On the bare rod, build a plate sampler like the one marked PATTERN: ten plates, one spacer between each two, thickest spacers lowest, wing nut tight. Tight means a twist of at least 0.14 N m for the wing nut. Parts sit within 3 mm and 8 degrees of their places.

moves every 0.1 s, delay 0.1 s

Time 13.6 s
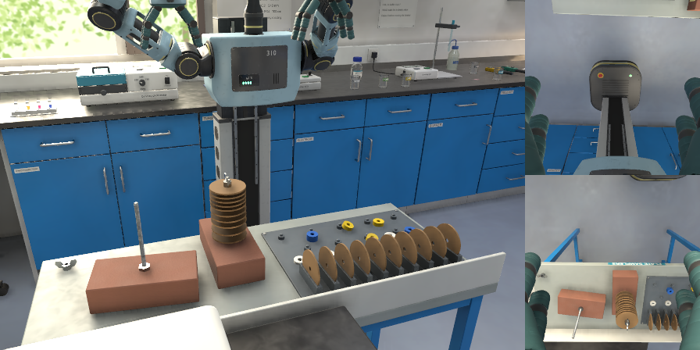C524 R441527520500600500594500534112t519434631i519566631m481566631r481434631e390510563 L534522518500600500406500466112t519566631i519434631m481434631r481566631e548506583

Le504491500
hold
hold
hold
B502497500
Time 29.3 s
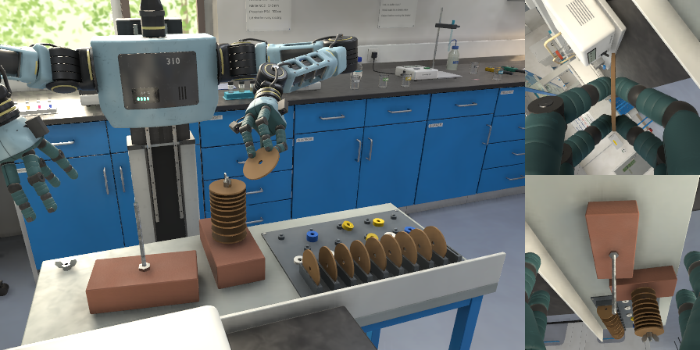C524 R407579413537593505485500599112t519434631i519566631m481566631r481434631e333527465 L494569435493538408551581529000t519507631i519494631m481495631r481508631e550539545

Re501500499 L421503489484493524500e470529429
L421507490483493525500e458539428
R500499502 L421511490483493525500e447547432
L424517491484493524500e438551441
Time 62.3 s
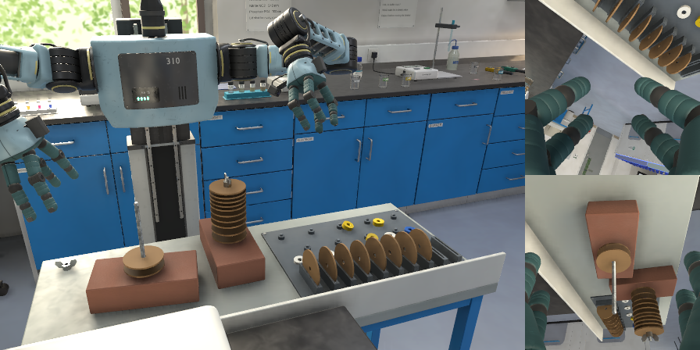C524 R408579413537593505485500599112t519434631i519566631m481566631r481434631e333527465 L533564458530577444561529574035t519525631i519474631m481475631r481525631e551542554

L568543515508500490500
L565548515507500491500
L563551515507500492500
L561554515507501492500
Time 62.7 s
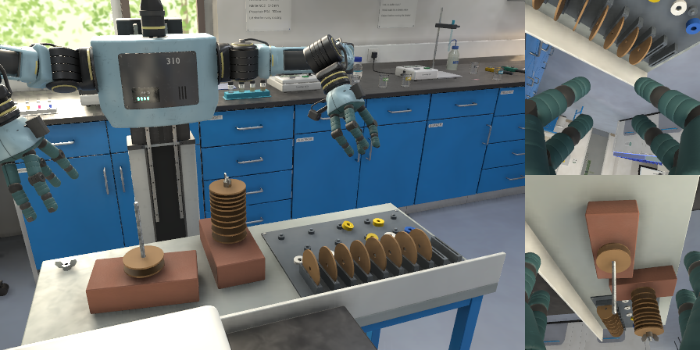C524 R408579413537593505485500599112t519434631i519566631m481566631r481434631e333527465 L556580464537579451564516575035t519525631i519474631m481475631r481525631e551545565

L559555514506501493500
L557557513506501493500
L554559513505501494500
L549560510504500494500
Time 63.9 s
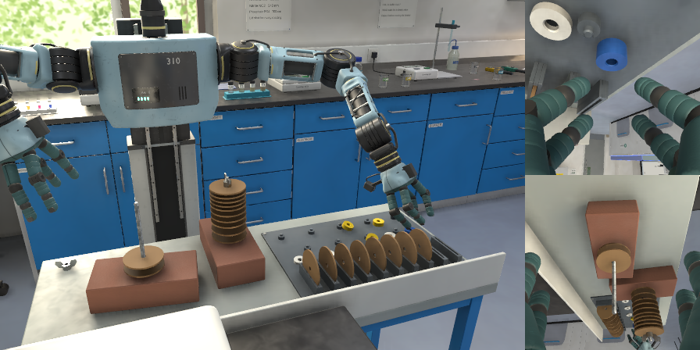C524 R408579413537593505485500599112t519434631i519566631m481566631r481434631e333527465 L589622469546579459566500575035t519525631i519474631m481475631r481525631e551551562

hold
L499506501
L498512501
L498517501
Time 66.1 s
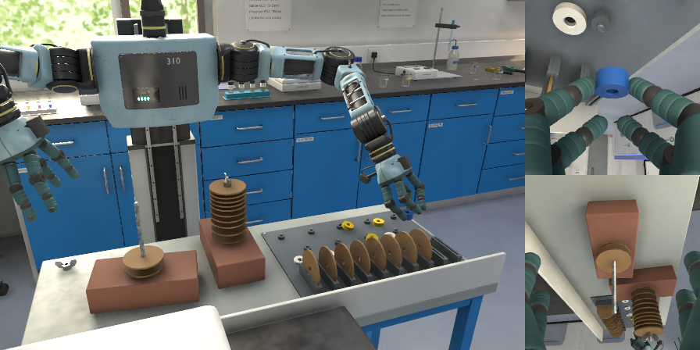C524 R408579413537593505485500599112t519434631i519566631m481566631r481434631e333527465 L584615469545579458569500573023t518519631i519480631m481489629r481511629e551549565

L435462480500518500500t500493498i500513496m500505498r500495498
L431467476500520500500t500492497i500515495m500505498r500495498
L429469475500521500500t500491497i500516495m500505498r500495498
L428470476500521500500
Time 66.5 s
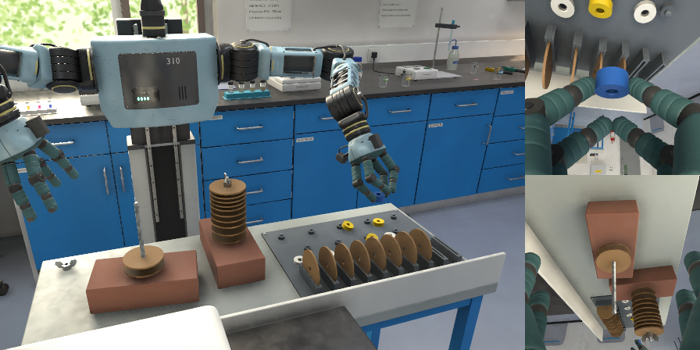C524 R408579413537593505485500599112t519434631i519566631m481566631r481434631e333527465 L562602462535579449582500557022t518518631i519481631m481493627r481507628e551547566

L428470476500521501500
L427471476500521501500e501495468
L427472475500521501500e499494463
L427473475500521500500e498493459
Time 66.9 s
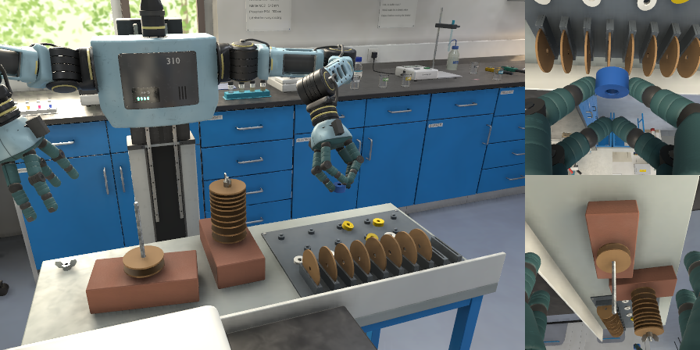C524 R408579413537593505485500599112t519434631i519566631m481566631r481434631e333527465 L537591453522579443594500535022t518518631i519481631m481493627r481507627e551547558

L427475475500522500500
L427477476500522500500t500492497i500514495m500502499r500499499
L426479475500522501500t500491497i500515494m500503499r500497499
L426480475499522501500
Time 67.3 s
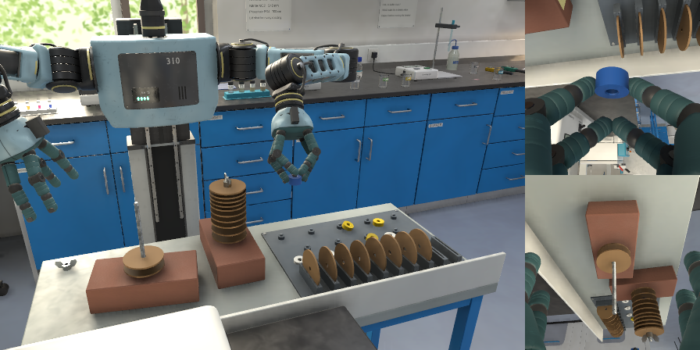C524 R408579413537593505485500599112t519434631i519566631m481566631r481434631e333527465 L508582442505579439600499507022t518518631i519481631m481493627r481507627e549544539

L426481475499522501500e478491449
L426482475499522500500
L426484475499521500500
L425486475500521501500
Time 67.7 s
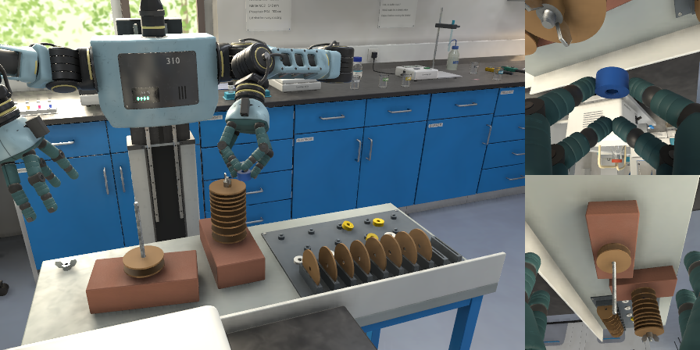C524 R408579413537593505485500599112t519434631i519566631m481566631r481434631e333527465 L486577433490579440599499484022t518518631i519481631m481493627r481507628e543542525

L425486474500522501500
L425487474499522501500
L428491475499521501500e453497460
L433499477498518501500e454499466
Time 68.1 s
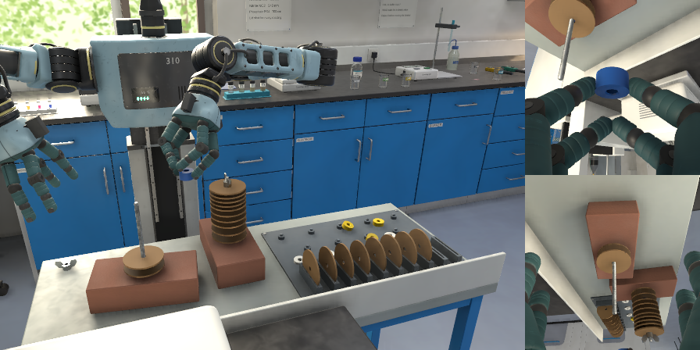C524 R407580413537593505485500599112t519434631i519566631m481566631r481434631e333527465 L459572423475580445591500459022t518518631i519481631m481493627r481507628e530541508

L446509482498514501500
L463519489
L481521495
L494514498499501500500
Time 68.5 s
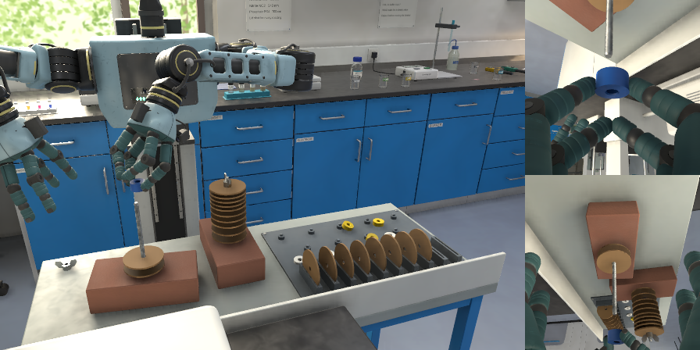C524 R407580413537593505485500599112t519434631i519566631m481566631r481434631e333527465 L440576417466579449584500445022t518518631i519481631m481493627r481507628e516541497

L499506500
Lt500494498i500511496m500499500r500501500
Lt500497499i500507498m500495502r500505502
hold
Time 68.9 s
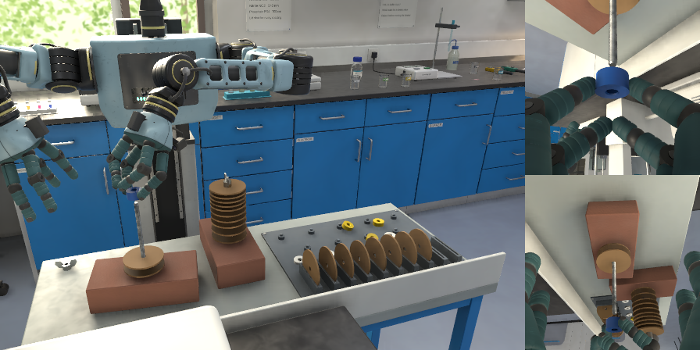C524 R407579413537593505485500599112t519434631i519566631m481566631r481434631e333527465 L439579416466579449583500445022t518519631i519481631m481492628r481508628e514543496

L501500502t500496499
L502501501r500502500
L502503501
L501505501
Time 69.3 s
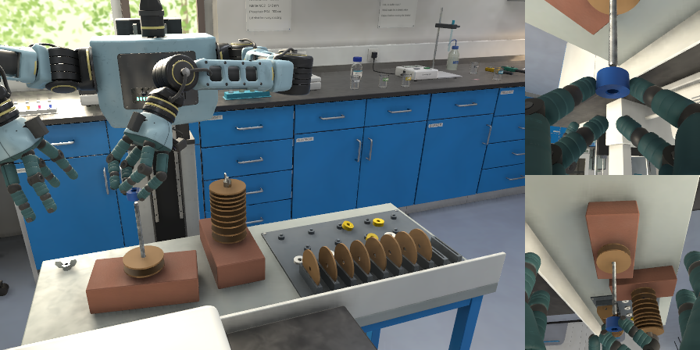C524 R407580413537593505485500599112t519434631i519566631m481566631r481434631e333527465 L440579416466579449583500445023t518519631i519481631m481489629r481511629e514543496

L501507502
L501508502
L501508502
L501507501
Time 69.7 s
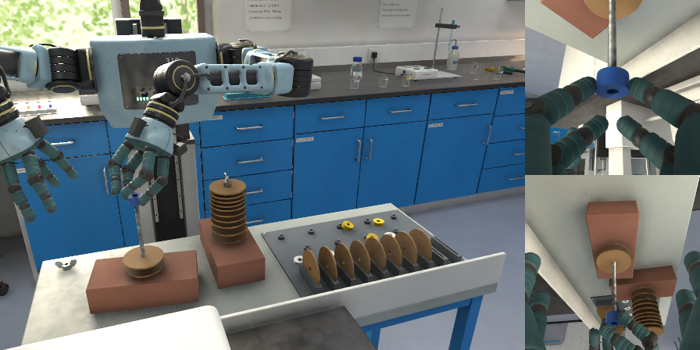C524 R407580413537593505485500599112t519434631i519566631m481566631r481434631e333527465 L440582416466579449583500445023t518519631i519481631m481489629r481512629e515544496

L500511501
L500520501
L501530502
L501536502
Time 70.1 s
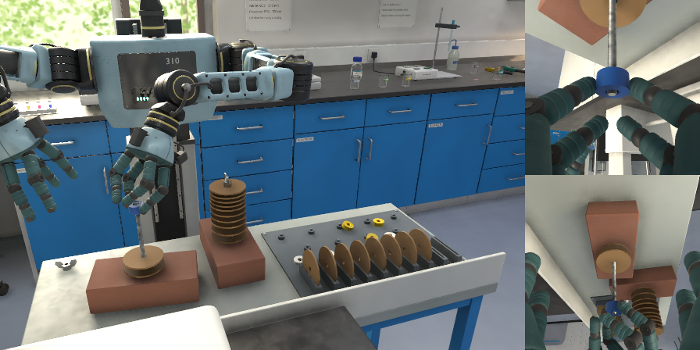C524 R407579413537593505485500599112t519434631i519566631m481566631r481434631e333527465 L439587416466579449583500445023t518519631i519481631m481489629r481512629e515546496

L501538502
L501539502
L501538502e498514501
L501535502e496514500
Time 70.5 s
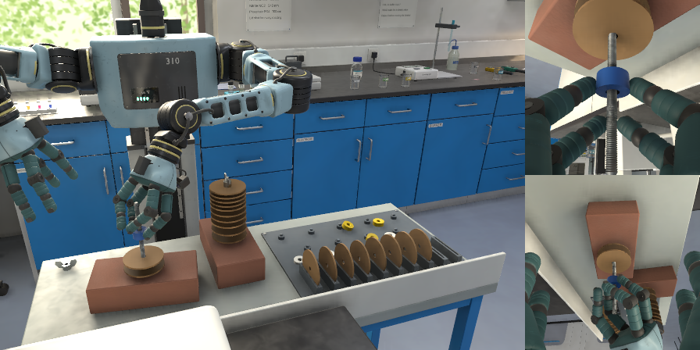C524 R407580413537593505485500599112t519434631i519566631m481566631r481434631e333527465 L440601416466579449583500445023t518519631i519481631m481489629r481512629e514553497

L501526501t500495499m500501500r500499500e496512500
Lm500500499e497509500
L500505502
hold
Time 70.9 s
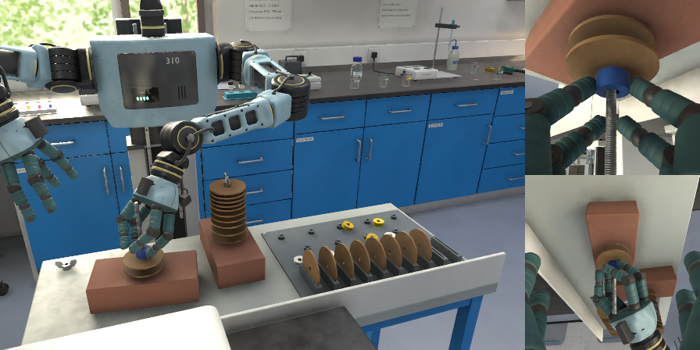C524 R407580413537593505485500599112t519434631i519566631m481566631r481434631e333527465 L440609416466579449583500445023t518519631i519481631m481489629r481511629e514557497

Lr500501500
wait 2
L501499501t500497499i500505498
Lt500499500i500502500
Lt500501500i500499500m500499500
Lt500503500i500497500m500497500r500503500
Lt500505500i500495500m500494501r500505501
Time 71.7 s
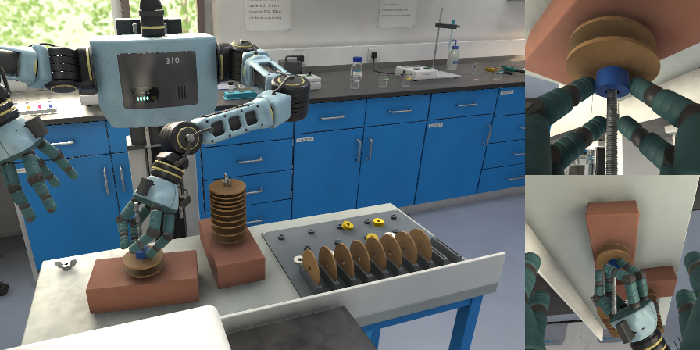C524 R407580413537593505485500599112t519434631i519566631m481566631r481434631e333527465 L440609416466579449583500445026t518521631i519479631m481488628r481512629e514557497

Lt500507500i500493500m500489502r500511502
Lt500504500i500496500m500489502r500511502
Lr500509501
L501499502m500495501
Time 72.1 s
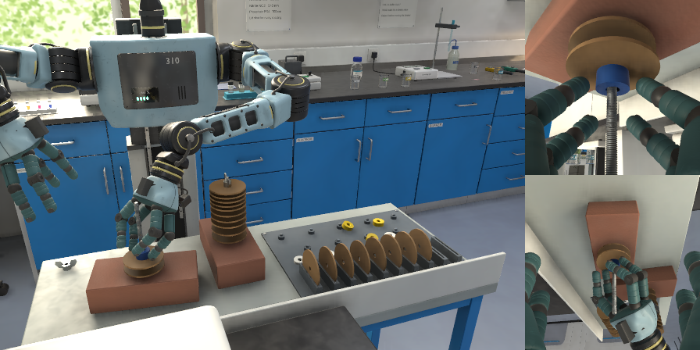C524 R407580413537593505485500599112t519434631i519566631m481566631r481434631e333527465 L440609416466579449583500445037t518526631i519474631m481477630r481523631e514557497

L503497505
L506493509
L510486516m500499500r500501500
L516478522m500499500
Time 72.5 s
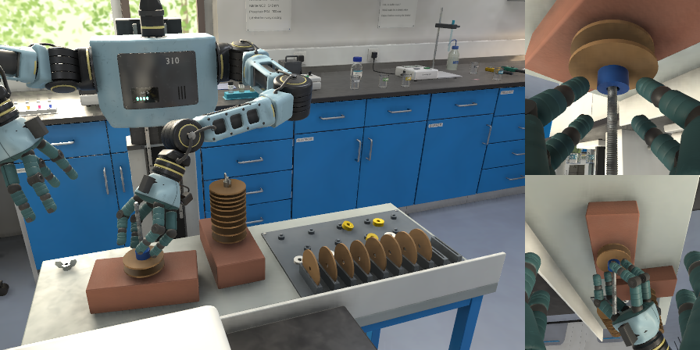C524 R407580413538593505485500599112t519434631i519566631m481566631r481434631e333527465 L441608418466579449583500445037t518526631i519474631m481475631r481525631e515557498

L526465527500498500500
L536455530501495500500e538476524
L549452526502491500500
L559454521502488500500
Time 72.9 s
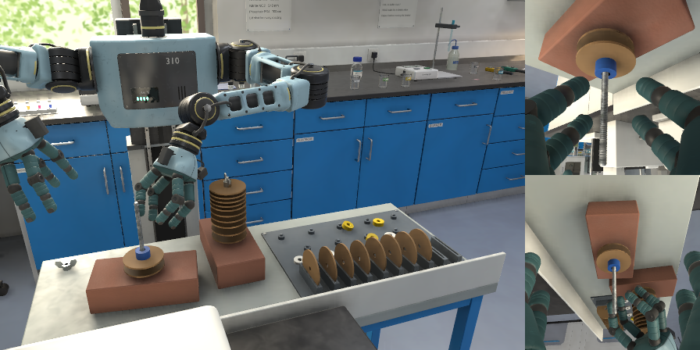C524 R407580413538593505485500599112t519434631i519566631m481566631r481434631e333527465 L450596427468579447585500448037t518526631i519474631m481474631r481526631e525552504

L566459516502485500500
L570464515503484500500
L573471515503483500500
L575477515503482499500e525489540
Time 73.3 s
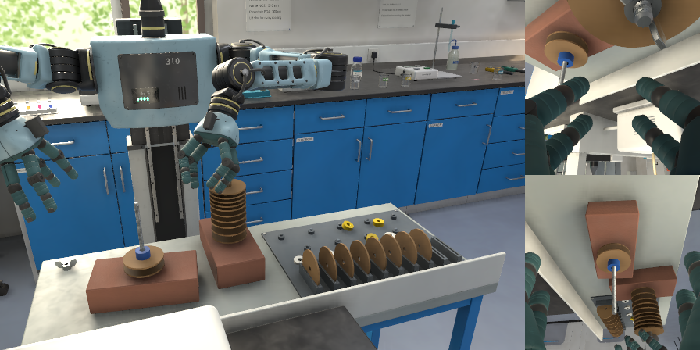C524 R407579413538593505485500599112t519434631i519566631m481566631r481434631e333527465 L473582433477580444593501464037t518526631i519474631m481474631r481526631e538545517

L577486515503482499500e523493542
L578493515503482499500e519496541
L578502516502483499500e517500543
L578508516502484499500
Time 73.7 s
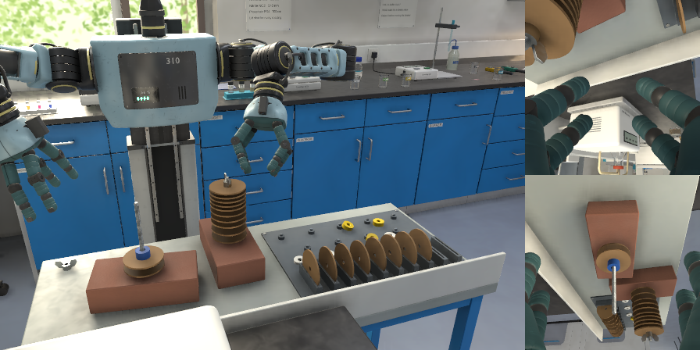C524 R407580413537593505485500599112t519434631i519566631m481566631r481434631e333527465 L500577439490582443599502484037t518526631i519474631m481474631r481526631e546542532

L578513516502484499500
L577518516502485500500
L576522515502486499500
L575524515502487499500
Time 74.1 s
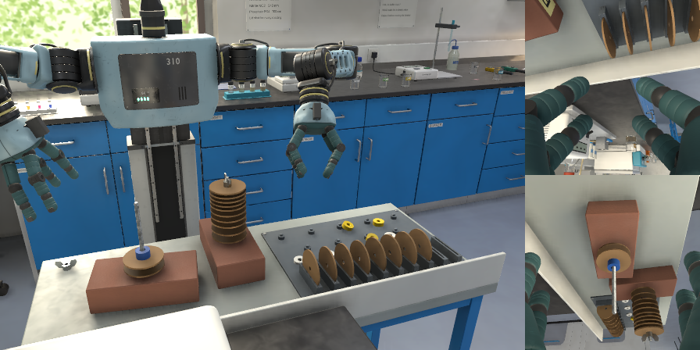C524 R408579413537593505485500599112t519434631i519566631m481566631r481434631e333527465 L527583444500583444600502503037t518526631i519474631m481474631r481526631e550544546

L573526515502487499500
L573527515502487499500
L572529515501488499500
L571531514501488499500e501502506
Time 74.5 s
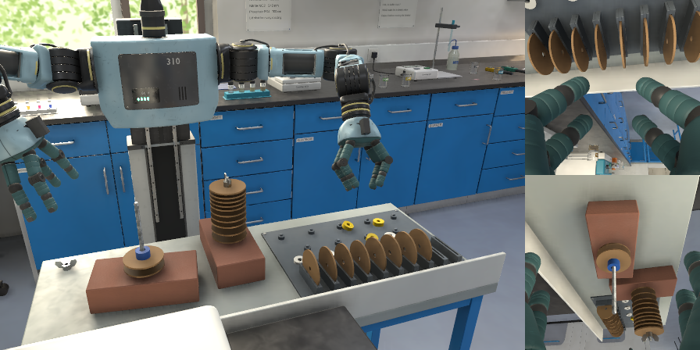C524 R408579413537593505485500599112t519434631i519566631m481566631r481434631e333527465 L554592450509584447598501518037t518526631i519474631m481474631r481526631e551546555

L567535511501489499500
L559537507501490499500
L540538501
L522535496
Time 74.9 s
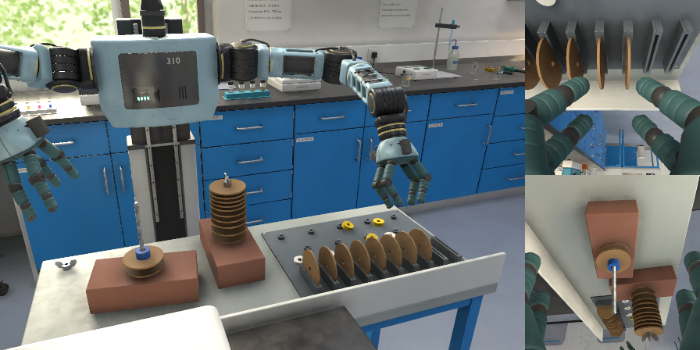C524 R408579413537593505485500599112t519434631i519566631m481566631r481434631e333527465 L576605454515585450595501530037t518526631i519474631m481474631r481526631e551548556

L508523494
hold
hold
L498499501
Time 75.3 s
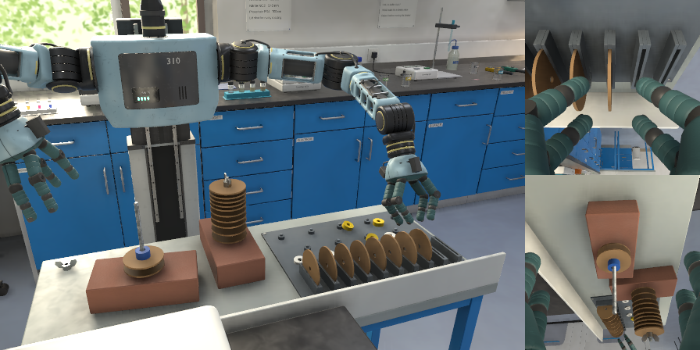C524 R408579413537593505485500599112t519434631i519566631m481566631r481434631e333527465 L580612452516585450595500531037t518526631i519474631m481474631r481526631e551550552

hold
Lt500495500i500506500m500505500r500496500
L499501499
L499503498t500495500r500496500
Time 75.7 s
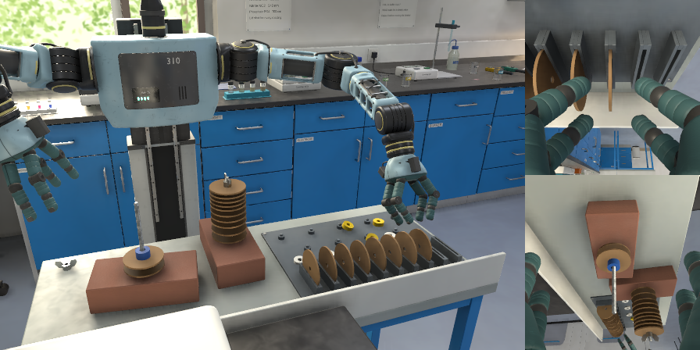C524 R408579413537593505485500599112t519434631i519566631m481566631r481434631e333527465 L580612452516585450595500531032t518524631i519476631m481476631r481524631e551550552

L499506496t500495500i500506500m500505500r500496500
L499509494t500495500i500506500m500504500r500496500
L500511493t500495500i500506500m500504500r500496500
L501512493t500495500i500506500m500504500r500496500
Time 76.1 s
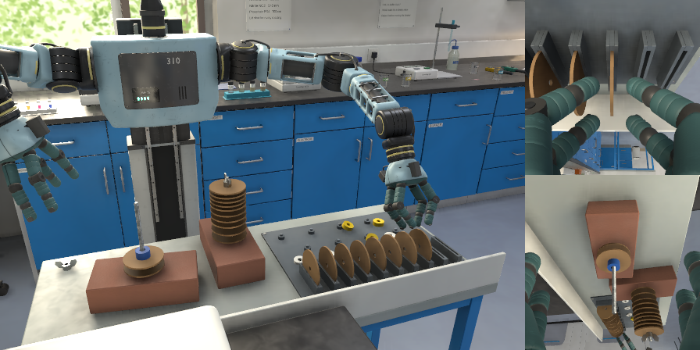C524 R408579413537593505485500599112t519434631i519566631m481566631r481434631e333527465 L580615450516585450595500531019t518518631i519483631m481482631r481520631e551551551

L501511494t500495500i500506500m500504500r500496500
L501509495t500495500i500506500m500504500r500496500
L500506497t500495500i500506500m500504500r500496500
L500504498t500495500i500506500m500504500r500496500
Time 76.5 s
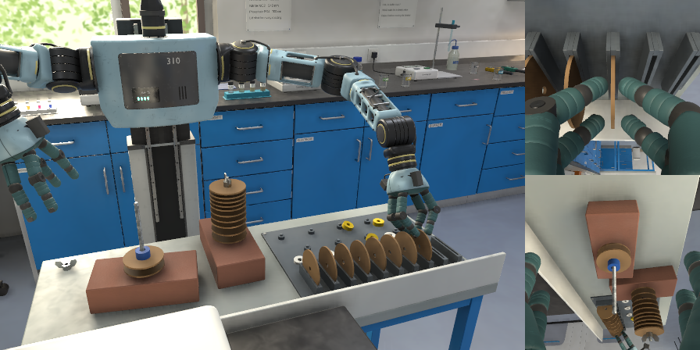C524 R408579413537593505485500599112t519434631i519566631m481566631r481434631e333527465 L581619448516585450595500531006t518512631i519489631m481486631r481515631e550553547

Lt500495500i500506500m500504500r500496500
Li500502500m500504501r500496501
Lt500500499i500501499m500504500r500496500
Lm500505500r500496500
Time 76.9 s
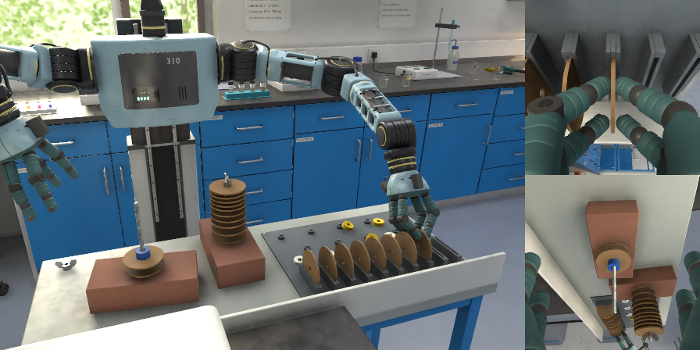C524 R408579413537593505485500599112t519434631i519566631m481566631r481434631e333527465 L581620447516585450595500531000t518508632i519492632m481490631r481511631e550553546

Li500501499m500505500r500495500
Lt500498500i500503499m500501500r500499500
Lt500492497i500512495m500509495r500490495
L499496501t500487494i500520490m500518490r500482490
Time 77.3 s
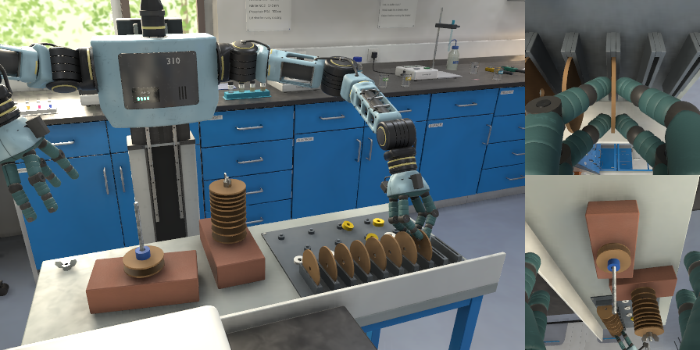C524 R408579413537593505485500599112t519434631i519566631m481566631r481434631e333527465 L581620447516585450595500531000t518508631i519493631m481493632r481509631e550553546

L499486501t500484492i500524486m500523486r500477487
L499473501
L496456500500499500500
L489443498499499501500
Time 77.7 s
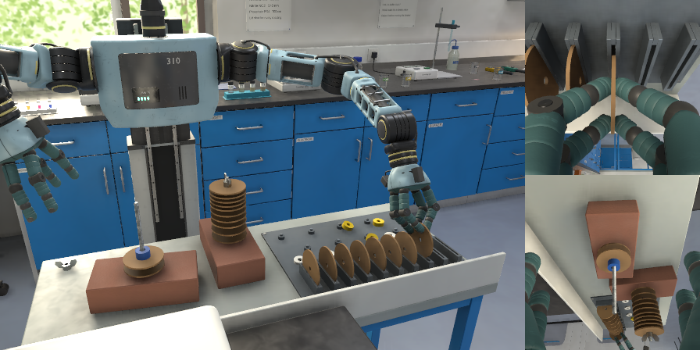C524 R408579413537593505485500599112t519434631i519566631m481566631r481434631e333527465 L581614447517585450595500531000t518507630i519494631m481494631r481507631e550552547

L471443496495497506500
L454449495491495512500
L440457494488494516500e503490514
L433461493487493519500
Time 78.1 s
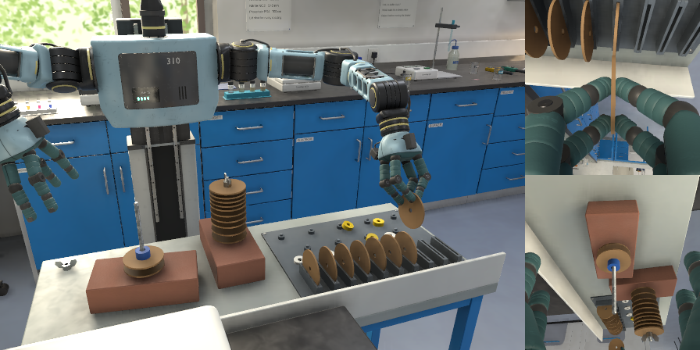C524 R408579413537593505485500599112t519434631i519566631m481566631r481434631e333527465 L568594445511581443592513536000t518507630i519494631m481494631r481507631e551547553

L430465493486493520500
L428468493486493521500
L428470492485493520500
L427472492485493521500
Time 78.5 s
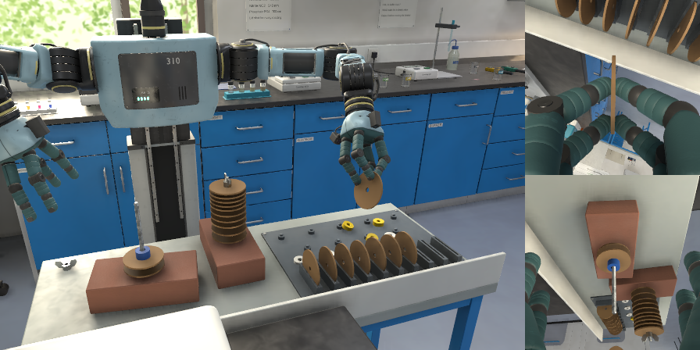C524 R408579413537593505485500599112t519434631i519566631m481566631r481434631e333527465 L543582441499571430583540540000t518507630i519494631m481494631r481507631e551546556

L426474492485493521500
L424477493485493522500
L423481493484492522500e499502484
L422485493484492522500e497506476
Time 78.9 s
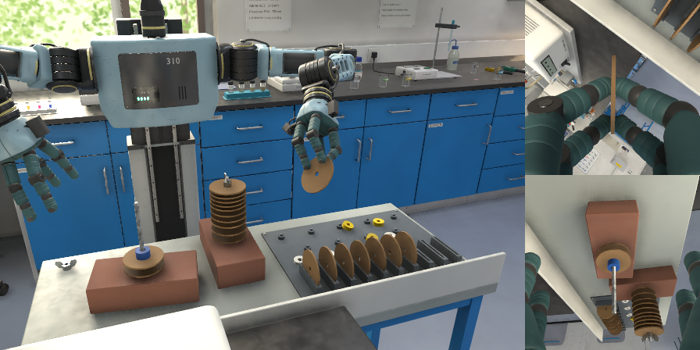C524 R408579413537593505485500599112t519434631i519566631m481566631r481434631e333527465 L517574437491556418566565538000t518507630i519494631m481494631r481507631e551547554

L422490492484492521500
L421495492484493521500
L421498492483492522500
L421500492483492523500
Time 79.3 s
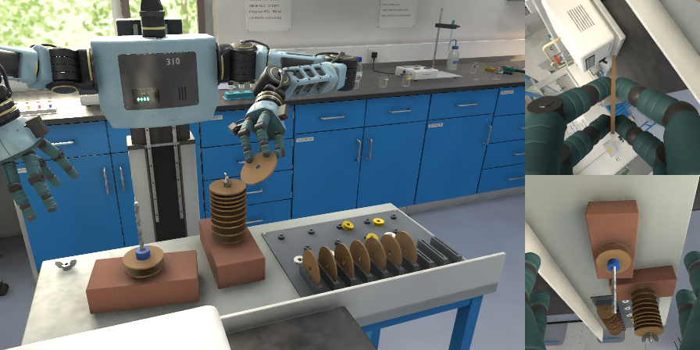C524 R408579413537593505485500599112t519434631i519566631m481566631r481434631e333527465 L493571434489539409547583530000t518507630i519494631m481494631r481507631e550550544

L422502493483492523500
L422505493483492522500
L422508492483491522500e440557449
L424512492484491521500e431554457
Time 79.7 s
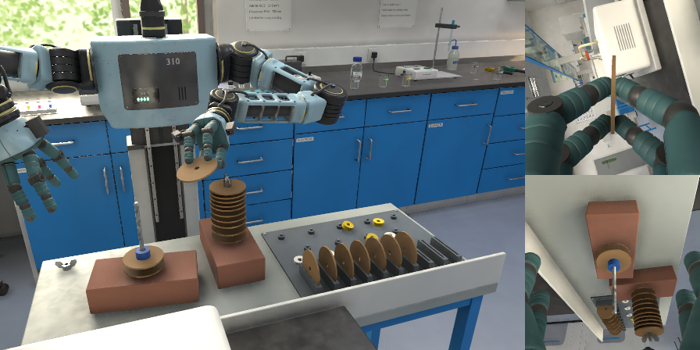C524 R408579413537593505485500599112t519434631i519566631m481566631r481434631e333527465 L466572430491517402521597515000t518507630i519494631m481494631r481507631e539567525

L433520493487493517500e435544470
L447529495491495511500e446535483
L468532497495498506500e466523494
L485530499e482515500
